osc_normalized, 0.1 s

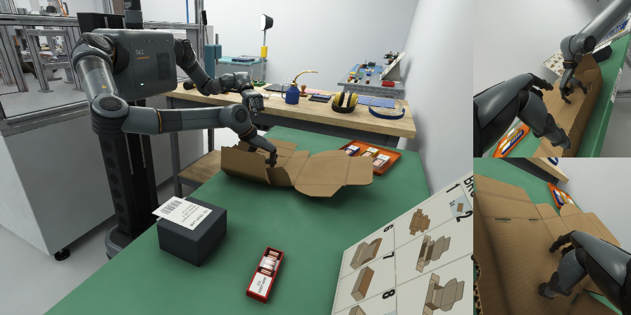R 611 -18 838, 0 1 -100, 79 61 0, 47, tips 17 3 123, 27 89 124, 6 44 75, -13 40 67. L 497 138 954, 37 -34 -86, -66 56 -50, 71, tips 17 13 122, 29 -105 124, 6 -44 75, -13 -40 67. Base. Camera 908 -786 1275, -41 79 -44, 88 47 3

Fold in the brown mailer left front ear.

[0.000, 0.000, 0.000, 0.000, 0.000, 0.000, 0.34, 0.000, 0.000, 0.000, 0.000, 0.000, 0.000, 0.000, 0.000, 0.000, 0.000, 0.000, 0.000, 0.000, 0.000, 0.000, 0.000, 0.000, 0.000, -0.48, 0.000, 0.000, 0.000, 0.000, 0.000, 0.000, 0.000, 0.000, 0.000, 0.000, 0.000, 0.000, 0.000, 0.000, 0.000]
